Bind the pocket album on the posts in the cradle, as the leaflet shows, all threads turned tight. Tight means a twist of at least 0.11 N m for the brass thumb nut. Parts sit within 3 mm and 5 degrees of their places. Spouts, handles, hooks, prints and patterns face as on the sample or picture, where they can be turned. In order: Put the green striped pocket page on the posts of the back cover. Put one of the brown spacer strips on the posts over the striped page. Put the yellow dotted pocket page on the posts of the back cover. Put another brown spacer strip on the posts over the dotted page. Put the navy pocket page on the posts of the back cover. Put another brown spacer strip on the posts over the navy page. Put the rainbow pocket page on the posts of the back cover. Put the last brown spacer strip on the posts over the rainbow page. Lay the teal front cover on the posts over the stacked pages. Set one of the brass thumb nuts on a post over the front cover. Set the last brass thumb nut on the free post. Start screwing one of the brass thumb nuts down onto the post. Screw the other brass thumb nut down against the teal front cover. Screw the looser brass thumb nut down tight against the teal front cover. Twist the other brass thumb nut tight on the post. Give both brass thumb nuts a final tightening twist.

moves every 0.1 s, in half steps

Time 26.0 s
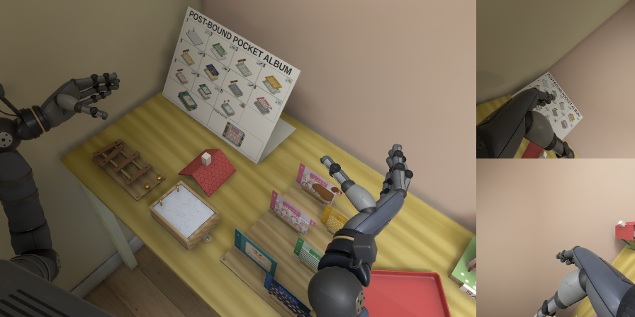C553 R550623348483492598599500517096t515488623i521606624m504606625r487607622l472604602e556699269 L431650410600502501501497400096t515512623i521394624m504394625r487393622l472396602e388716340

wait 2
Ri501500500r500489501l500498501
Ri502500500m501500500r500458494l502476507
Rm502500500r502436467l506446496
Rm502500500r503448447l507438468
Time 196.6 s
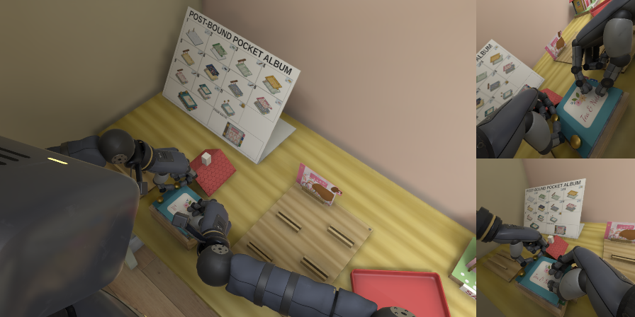C553 R475701364441571539555499584008t515535624i523558626m506558625r490540566l479539560e561659288 L465706387500600500407500462006t517469607i518440609m507457574r490460566l479461560e367659352

Lt502487493i503514491m500500497r500500497l500500498
Lt503479488i504519486l501500497
Rm500502502 Lm500500497r500500497
Lt503479488i500520487m500500497r500500497l501499497
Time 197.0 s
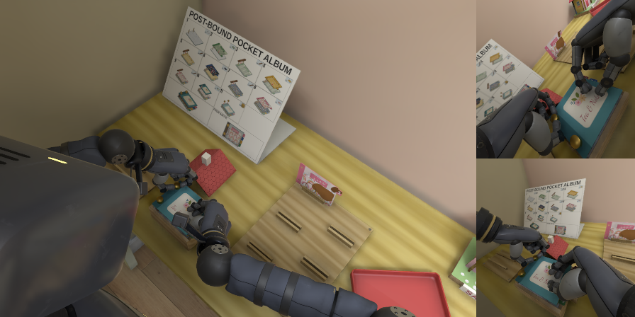C553 R475701364441571539555499584008t515535624i523558626m506558625r490540566l479539560e561659288 L465706387500600500407500462003t518467606i519441608m507457571r490460563l479461557e367659352

L500500500501502502500m500500497
L501502502501522502500i504521486m500500497r500500497l500500498
L501504502498546501500i505522485m500500497r500500497l500500498
L503504501498570501500e509454550
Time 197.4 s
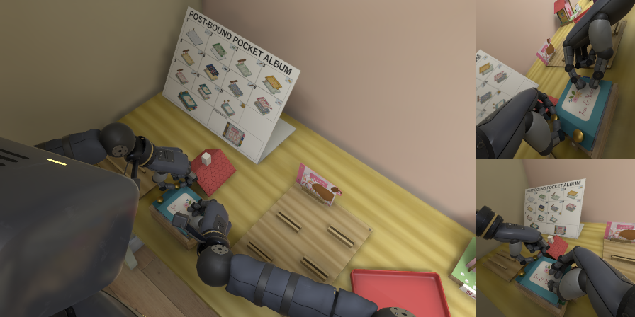C553 R475700364441571539555499584008t515535624i523558626m506558626r490540566l479539560e561659288 L465706387499600500401499485003t519467606i518441608m507456567r490460559l479461554e367657355

L503506501500588500500t502479487m500500497r500499497l500499498e522448562
L501506502500598500500
L503504501500602500500
L503504501498604501500m500499498r500499499l500499499
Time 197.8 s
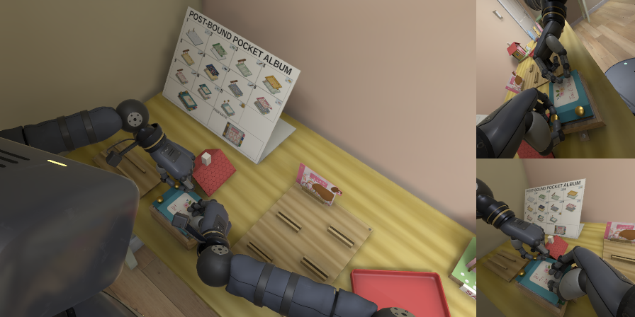C553 R475700364441571539555499584008t515535624i523558626m507559626r490540566l479539560e561659288 L465706387499600501411499546003t519467606i518441608m507456565r490459557l479460552e376650366

L503504501498606501500
Rm499502501 L502504499500606500500
L502504499500604500500t501481488i504520486m500499499r499499499l500499499
L502504499499574503500t500491496i502510495
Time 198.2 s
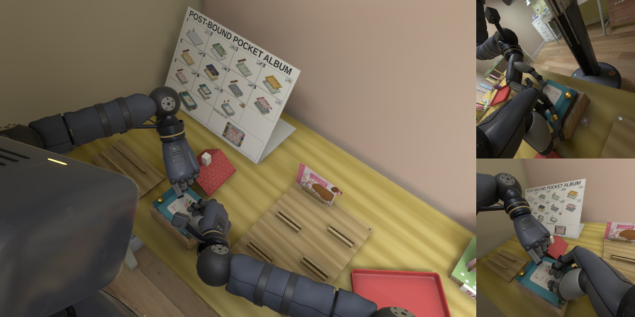C553 R475700364441571539555499584008t515535624i523558626m506559626r490540566l479539560e561659288 L465706386500600500476500597003t519467606i519441608m507455563r490458556l478458551e394649373

L502502499499532503500t500501500i499500500m500500501r500501500l500501500
Rm500502500 Lt500502500i499498500m500501501r501501501l500501501
L502502499500500500500t500504501i499497500
L501500502500472500500t500504500i500496500
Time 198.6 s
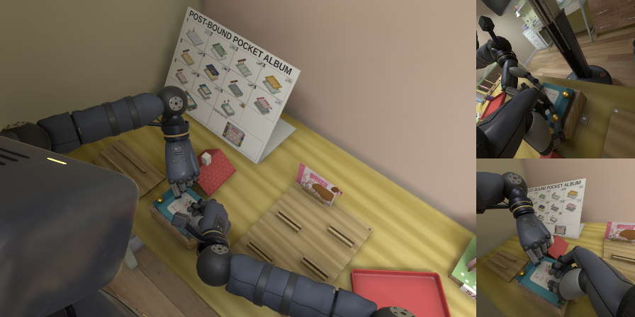C553 R475701364441571539555499584008t515535624i523558626m506559625r490540566l479539560e560659288 L466706386500600500480500598007t519470607i518439608m507456564r491459557l478459552e398649374

L501500502500434500500t499505501i499494500m500501503r500501502l501501502e441502485
L498500501500410500500t499502500m500500506r499499504l501501504
Rm500501502 L498500501500404500500t499500500m500501507r499500505l500501503
L498500501500404500500i500499500m500500506r500500504l500501505
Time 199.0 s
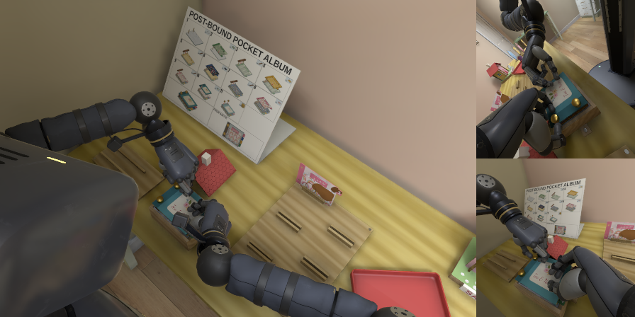C553 R475701364441571539555499584008t515535624i523558626m506559625r490540566l479539560e560659288 L465706387499600500431499572012t518473607i517434608m507456569r490459561l478460555e384650369

L501500502502406499500m500500505r500500502
L501500502502408499500i500501500r500500502l501500504
L498500501500408500500r500500502
Rm499502501 L499500498499408498500e459518457
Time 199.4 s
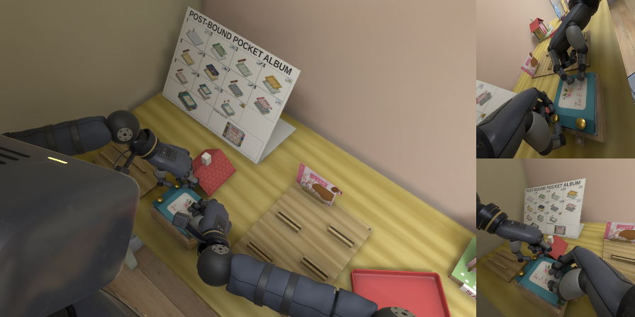C553 R475701364441571539555499584008t515535624i523558626m507558625r490540566l479539560e561659288 L465706387499600500400499502011t518472607i517434608m507456574r490459564l479461559e370649362

L499500498499408498500i500501500r500500502e478552440
L500502500499430498500t500495500i501505500
L499502503500466500500
Li501505500
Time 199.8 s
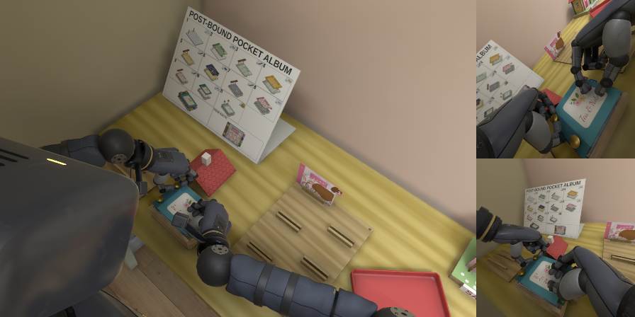C553 R475700364441571539555499584008t515535624i523558626m506559625r490540566l479539560e561659288 L465706387500600499407500463006t518468607i518438608m507456574r490459565l479461560e367657354

L501504502i501505500
L500504500500516500500t500498498i501505498
L500504500500540500500t501491494i502511493m500500497r500500498l500500498
L500504500501566502500t502483490i503516489r500500497e509462543
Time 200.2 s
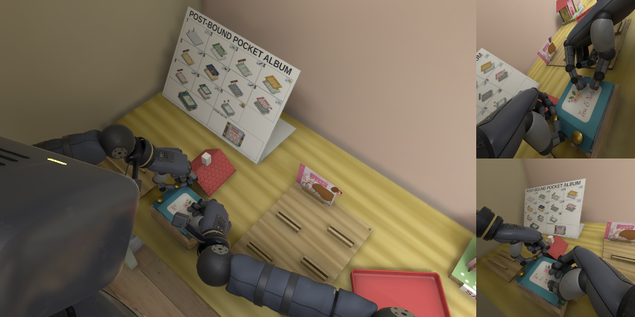C553 R475700364441571539555499584008t515535624i523558626m506559625r490540566l479539560e560659288 L465706387500600500403500476004t518468606i519441608m507456573r490459565l479461559e367655356

Rm500501502 L503504501500586500500t502480488i504519487m500500497l501500497e523450558
L501504502498596501500t501479488i504520487m500500497r500500497
L501502502498602501500t501478488i505521487m500500497r500500497l501500498
L502504499500604500500t501478487i505521486m500500497l500500498
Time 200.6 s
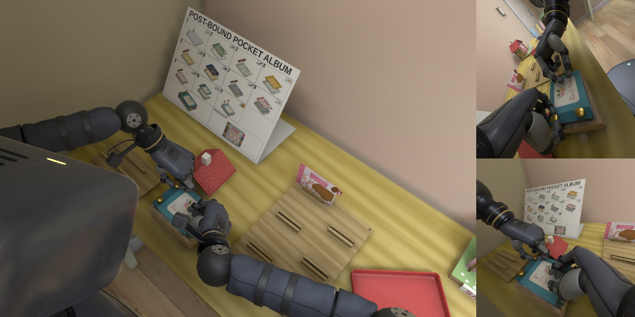C553 R475700364441571540555499584008t515535624i523558626m506558626r490540566l479539560e560659288 L465706387499600500410499543003t519467606i518441608m507456569r490460561l479460556e375649366

L502504499500604500500m500500497r500500497l500500498
Rm500502501 L502504499500606500500
L502504499499606503500m500500497r500499497l500499498
L502504499499582503500t499488494i502512494m500500499r500500499l500500499
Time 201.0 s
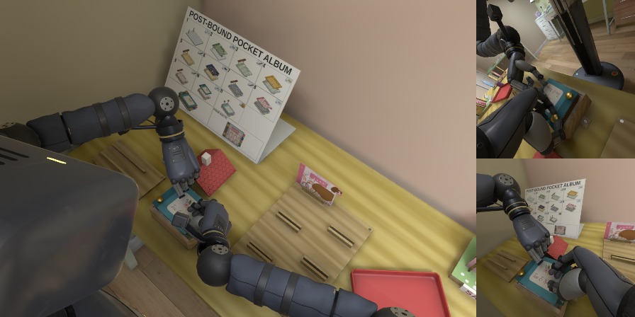C553 R475700364441571539555499583008t515535624i523558626m507558626r490540566l479539560e560659288 L466706386500600500473500596003t521467606i518441608m507456565r491459558l479460554e393648373

Rm500502501 L502502499501540502500t499500500i500501500m500500501r500500501l500500501
L500502500t498502500i500499500m500500502
Rm499502500 Lt498503500i500497500
L501502502500480500500t498504500i499496500e485498499
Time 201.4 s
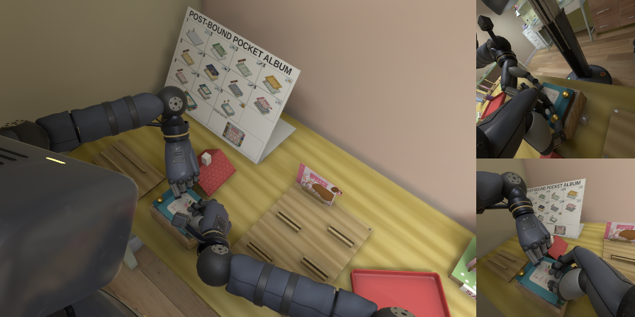C553 R475701364441571539555499584008t515535624i523558626m506559625r490540566l479539560e561659288 L466706386500600501481499598006t520469607i518439608m507456567r491460560l479460555e398648374

L501500502500442500500t498505501i499494500m500500502r500500502l500500501
L498500501500414500500t498503500i499494500m500500504r500500503l500501502
L498500501500406500500t498500500i499495500m500500505r500500504l500501504
R501508497 L498500501500404500500m500500505r499500504l501501503
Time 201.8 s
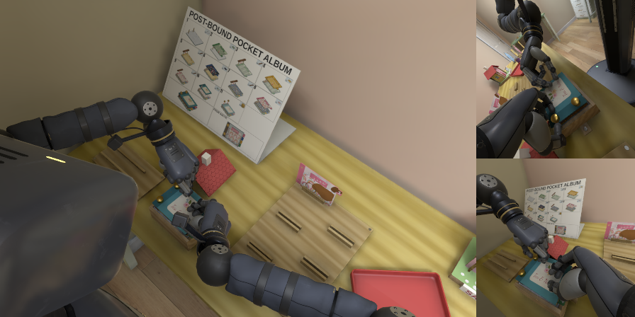C553 R475701364441571539555499584008t515535624i523558626m506559625r490540566l479539560e560659288 L465706387499600501427499568012t518472607i517433608m507456571r491460563l478461558e384649370

Rm500501502 L500500500500404500500i500499500r499500502
L498500501499406498500i500501500r500500502l500500501e430490470
L498500501499408498500
L500500500500410500500i500502500e460520459
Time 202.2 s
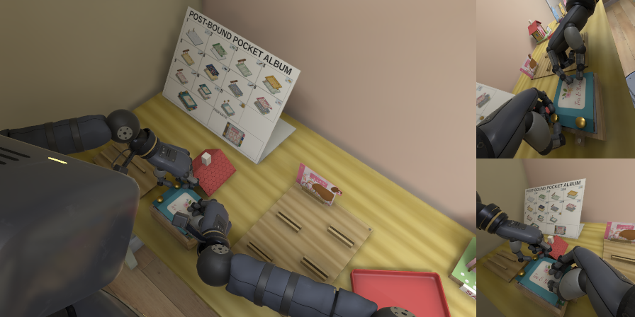C553 R475700364441571539555499584008t515535624i523558626m506558625r490540566l479539560e560659288 L465706387499600500400499505011t517472607i517433608m507456574r490460565l478461559e369648364

L502500499500410500500m499500501e478550444
L500500500499424498500
L499500503502458499500
L501502502500486500500
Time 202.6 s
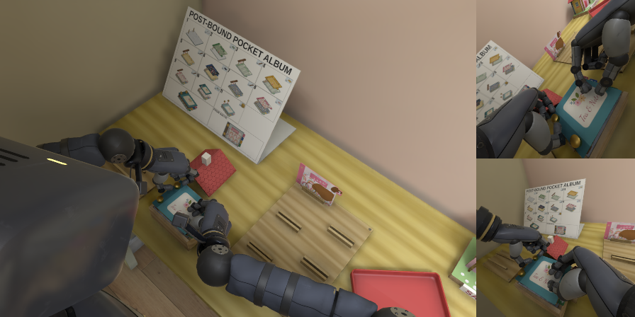C553 R475700364441571539555499584008t515535624i523558626m506558626r490540566l479539560e560659288 L465705387500600500407500463011t517471607i517434608m506457574r491460566l478461559e366655355

hold
hold
Rm500502501 Lt500496500i501505500
hold
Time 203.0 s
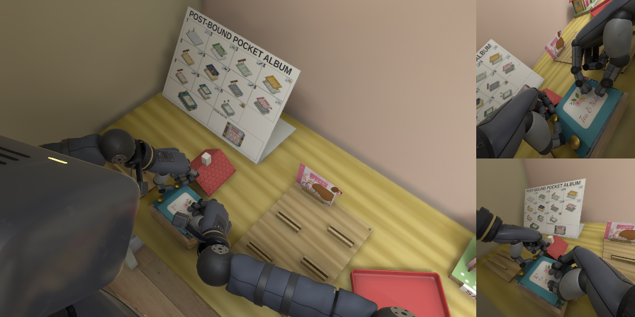C553 R475700364441571539555499584008t515535624i523558626m506558625r490540566l479539560e560659288 L465706387500600499407500462010t517471607i517435608m506457574r491460566l478461559e366655355

L501502502i501505500
Lt500497500i500505500
Lt500503500i500505500
Lt500500498i500502498
Lt501490494i502510494m500500498r500500498l501499498
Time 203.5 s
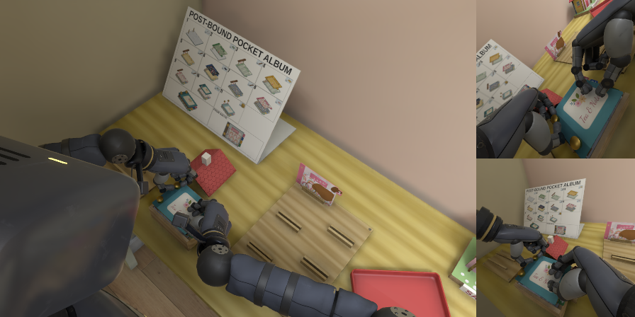C553 R475701364441571539555499584008t515535624i523558626m507558625r490540566l479539560e560659288 L465706387500600499407500462005t517469606i518441608m506457574r491460566l478461559e366655355

Rm499502501 Lt502481490i503516489m501500497r500500497
Lt502479488i504519487l501499497
Lm500500497r500500497
L500502500500508500500t502478487i503521486m500500497r500500497l500500498
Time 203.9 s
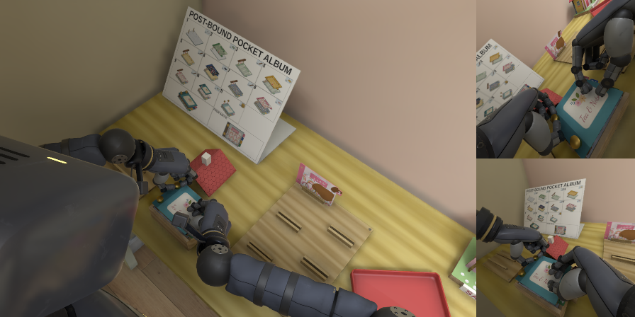C553 R475700364441571539555499584008t515535624i523558626m506559625r490540566l479539560e560659288 L465706387500600499407500463003t518467606i519441608m506456571r491460562l479460556e366655355

L500504500500530500500m500500497l500500498
L500504500501554502500m500500497r499500497l500500498
L502506499501574502500e520482531
L502506499498588501500i505522485m500500497r500499497l500499498
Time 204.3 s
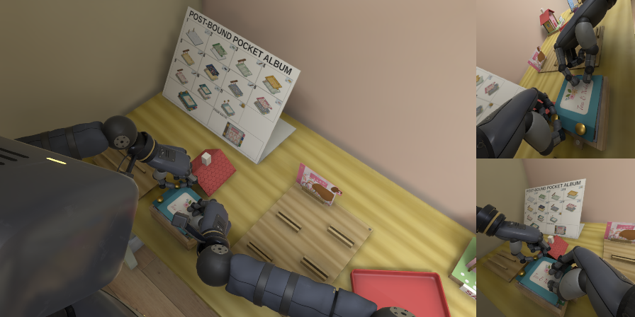C553 R475700364441571539555499584008t515535624i523558626m506559625r490540566l479539560e560659288 L465706387499600500400499505003t520467606i518440608m506456567r490460559l479460554e368652360

L502506499498592501500
Rm500501501 L501506497498594501500t499479487m500500497r500499498l500499498
L501506496498594501500
L501506497500594500500
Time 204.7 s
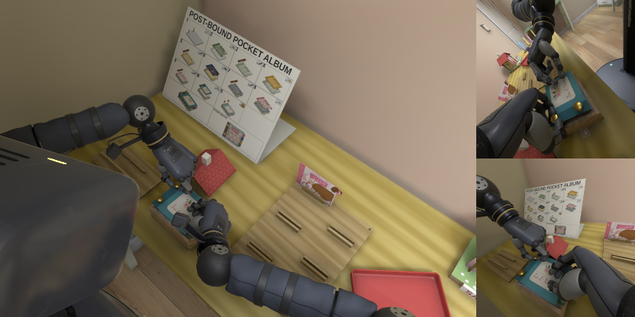C553 R475701364441571539555499584008t515535624i523558626m506559625r490540566l479539560e560659288 L465706387499600500420499560002t524466606i518441608m506456564r490459557l478459552e380651367

L502506499500594500500t496480487m500499499r500499499l500499499
L501504502498580501500
L501504502498544501500
L501504504t493482488i505521484m500499499r499499499
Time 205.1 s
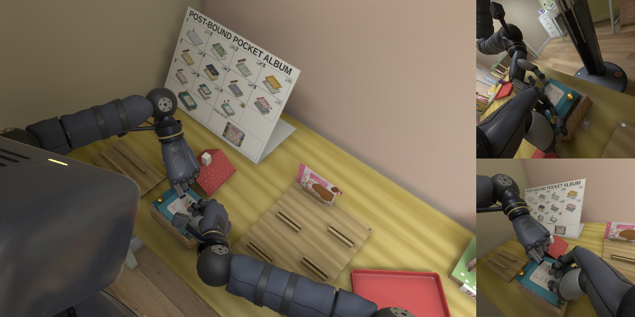C553 R475701364441571539555499584008t515535624i523558626m506559625r490540566l479539560e560659288 L465706386500600500462500593000t526463605i518442608m506455563r490458556l478458551e393650372

hold
Lt492484490
Rm500500501 Lt497490494i504518487m500500501r500499500
Rm500499501 L506502511t497499500i502509494m500501504r500501502l501502502
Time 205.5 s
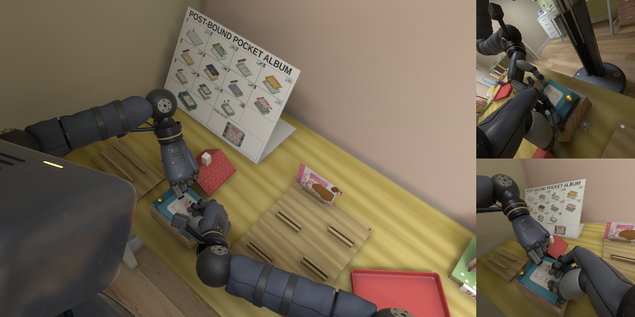C553 R475700364442571540555499584009t515535624i523558626m507559626r490540566l479539560e560659288 L465706385500600500463500593000t524455600i519445607m506455563r490457556l478458551e393651372

L506500511t495512505i499495499m500500507r500502506l501503504
Lt495515505i498489501m500501509r500502509l501502507
Rm499500500 L504498511500484500500t495518506i498488501m500499505l500501506
L504500511500444500500t494519507m500500502
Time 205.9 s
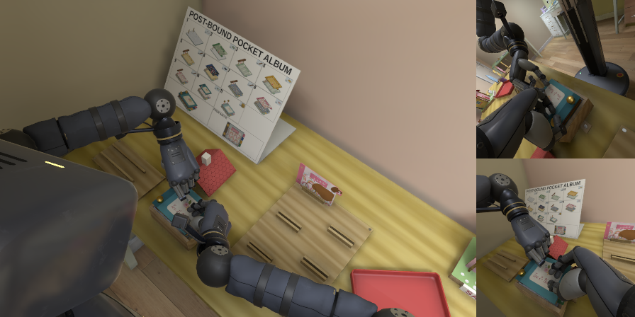C553 R475700364441571540555499584008t515535624i523558626m507559626r490540566l479539560e560659288 L465705385499600500454500589002t525463602i517434608m506455571r490459564l478461558e392651371

Rm499499500 L503502514503408501500t492519507m500500502r500500502l500500502
L502504512500396500500t491517505m500501503
L499502504499394498500t496502500
Rm500501501 L497500499500394500500t500496499
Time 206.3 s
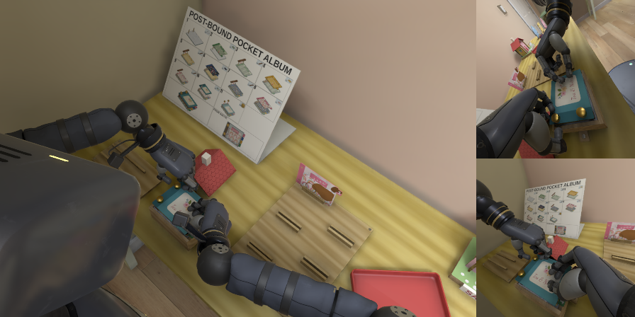C553 R475700364441571539555499584007t515535624i523558626m506557625r490540566l479539560e561659288 L465706387499600500405499531019t516479608i517433607m506456574r490460566l478461559e376652364

L499498496500396500500t501493499e448526444
Rm500501500 L501500497499396498500t501496499e475566420
L501500502501410497500e494566425
L497500503502450499500
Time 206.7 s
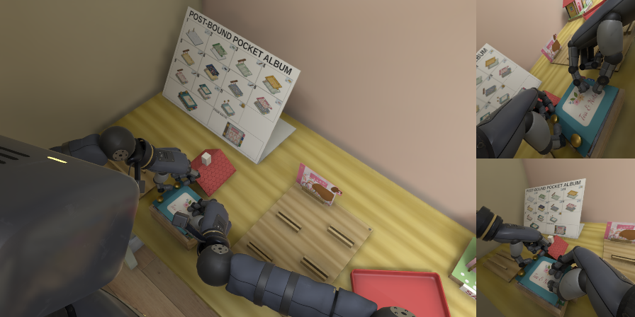C553 R475701364441571539555499584008t515535624i523558626m506558625r490540566l479539560e560659288 L465706387500600499406500465013t517473606i517433608m506456574r490460566l478461559e369661350

L499500503
L501502502500498500500
Rm499501501
L500500500
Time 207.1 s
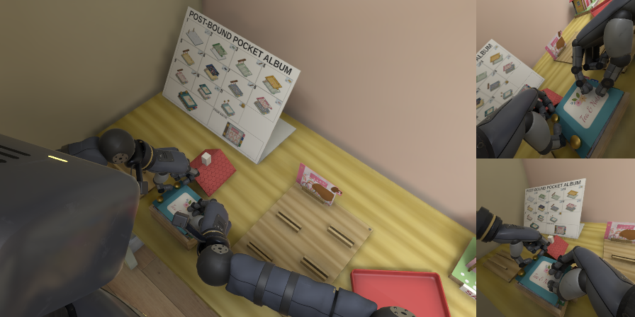C553 R475701364441571539555499584008t515535624i523558626m506558625r490540566l479539560e560659288 L465706387500600500407500462013t517473606i517433608m506456574r490460566l478461559e369662349

hold
hold
Rm500501501
L500500500
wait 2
L500494500t500504500i500497500
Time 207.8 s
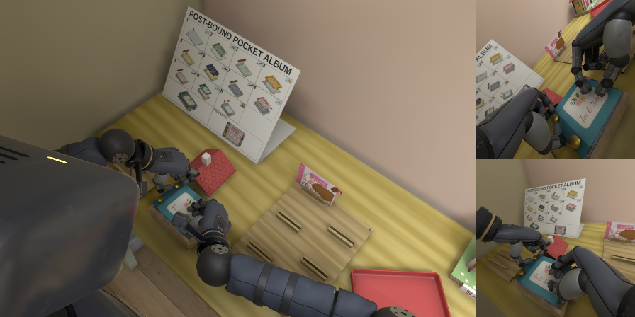C553 R475701364441571539555499584008t515535624i523558626m506558625r490540566l479539560e560659288 L465705387500600500407500462013t517473606i517433608m506456574r490460566l478461559e369662349

L500490500t499512502i499488501
Rm500501502 L501484502t498517510i498481513
L501482502t498518516i498480517
L500484500t500514515i499487514
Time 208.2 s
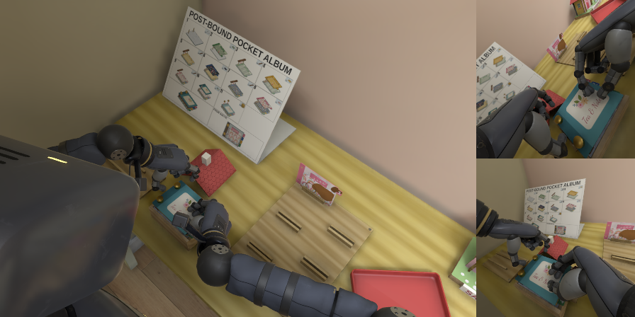C553 R475700364441571539555499584008t515535624i523558626m507558626r490540566l479539560e560659288 L465702387500600500407500462043t515492619i515411623m506456574r490460566l478461559e368661350

Rm500502501 L499486498t502508508
L497490497500502500500t501503503
L491494493t500502501
Rm499502501 L485496488500504500500t498501500
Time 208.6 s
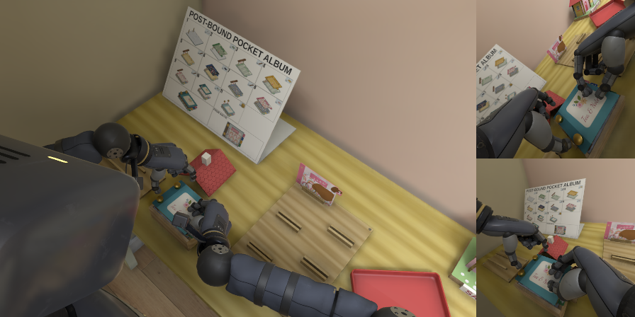C553 R475701364441571539555499584008t515535624i523558626m507558625r490540566l479539560e560659288 L464700386500600500407500463050t516497625i515409626m506456574r490460566l478461559e367660350

L482496485499504498500
L479498484499504498500
L479500484501506497500
Rm500502501 L477500485
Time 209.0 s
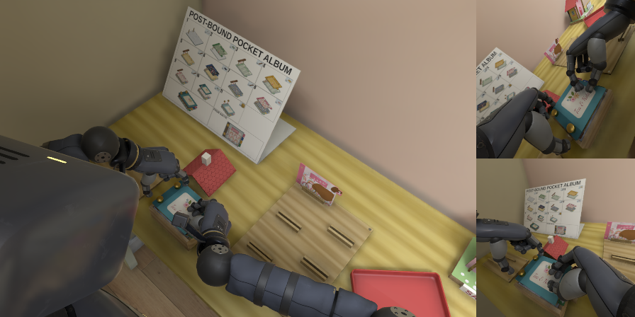C553 R475700364441571539555499584008t515535624i523558626m506558625r490540566l479539560e560659288 L459700382502600500406502467050t515498624i515409626m506456574r490460566l478461559e361657348

L479500484499504498500
L479500484499506498500
L479498484501506497500
L479498484501504497500
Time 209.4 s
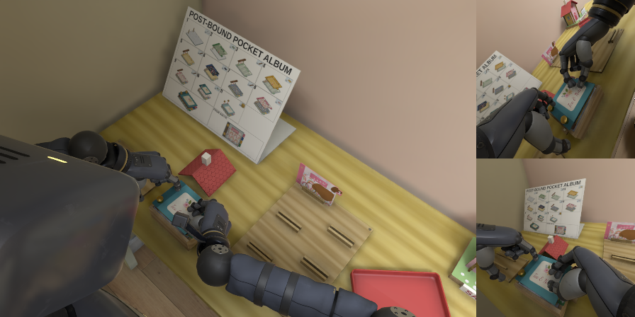C553 R475701364441571539555499584008t515535624i523558626m506558625r490540566l479539560e560659288 L455699379503600501405503470050t515498624i515409626m506456574r490460566l478461559e355653346

L479500484500504500500
L482500485500506500500
L483502487499504498500
L486506490499502498500
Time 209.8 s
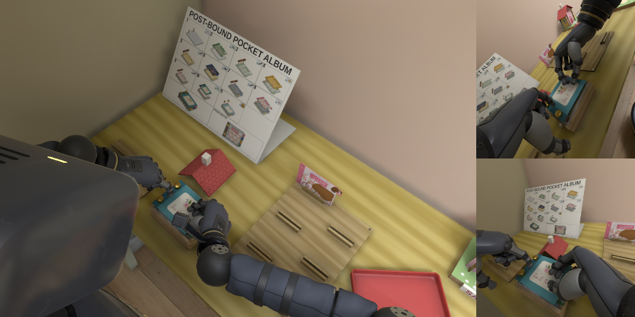C553 R475701364441571539555499584008t515535624i523558626m506558625r490540566l479539560e560659288 L451699376504600501404504473050t515498624i515409626m506456574r490460566l478461559e350648344

L490510495
L493510498
Rm499502502 L496510499
L490506497
